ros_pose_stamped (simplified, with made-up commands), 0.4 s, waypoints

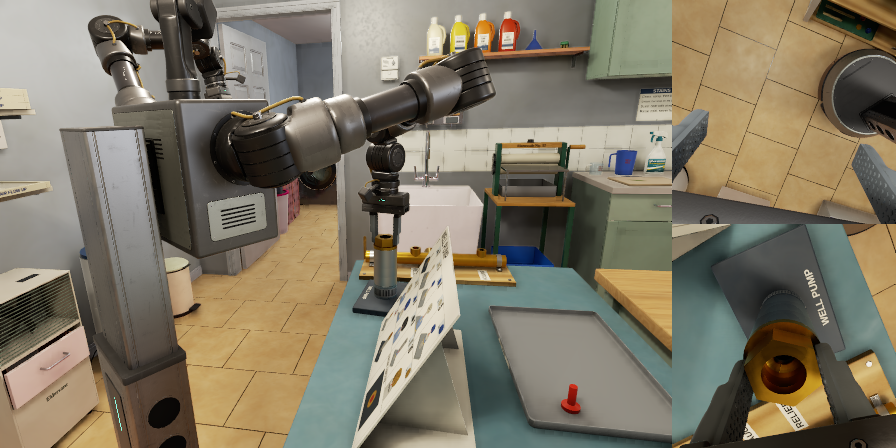R 448 -190 173, 0 1 -100, -33 95 0, 47. L 378 435 461, 14 -14 -98, -72 -70 0, 110. Base. Camera -309 -820 490, 66 71 -27, 73 -69 -3
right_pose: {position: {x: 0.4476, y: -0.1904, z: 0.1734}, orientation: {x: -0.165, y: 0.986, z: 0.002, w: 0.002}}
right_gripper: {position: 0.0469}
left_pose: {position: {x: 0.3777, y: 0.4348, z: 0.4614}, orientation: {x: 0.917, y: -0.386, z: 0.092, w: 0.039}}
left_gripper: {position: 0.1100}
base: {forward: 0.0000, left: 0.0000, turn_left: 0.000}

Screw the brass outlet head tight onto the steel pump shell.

right_pose: {position: {x: 0.4477, y: -0.1903, z: 0.1733}, orientation: {x: -0.206, y: 0.979, z: 0.002, w: 0.001}}
right_gripper: {position: 0.0639}
left_pose: {position: {x: 0.3777, y: 0.4343, z: 0.4616}, orientation: {x: 0.917, y: -0.386, z: 0.092, w: 0.038}}
base: {forward: 0.0002, left: 0.0000, turn_left: 0.000}
